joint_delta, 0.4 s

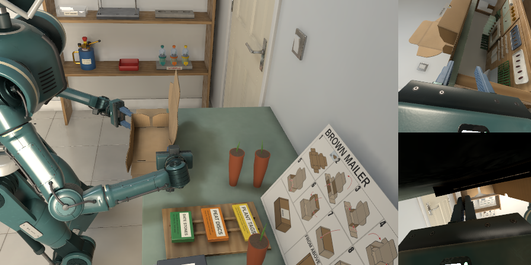R joints 27 22 -19 78 99 -81 102, 488 -85 885, -1 95 -30, -100 -1 1, 5. L joints -28 32 2 95 141 -56 -27, 343 231 811, 61 -79 5, -1 -7 -100, 50. Torso joints 398. Base. Camera 412 -1056 1609, 14 82 -55, 99 -14 5

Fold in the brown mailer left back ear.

R500500500500500501499495 L558488467471488515524500 B500500500
